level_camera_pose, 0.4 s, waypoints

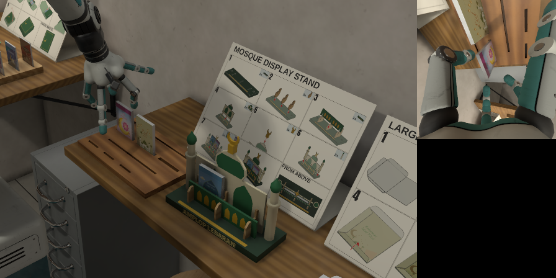R -202 687 1228, 25 94 23, -86 11 49, 78, tips 0 -47 147, 113 -37 129, 28 38 147, -28 39 147, -111 -36 130. Base. Camera 811, 2 54 84, 100 -4 0
R450672557525594523414511549078t500500500i500500500m500500500r500500500l500500500 B500500500

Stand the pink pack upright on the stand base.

R450678557525594523414511550078m499499500l498499499
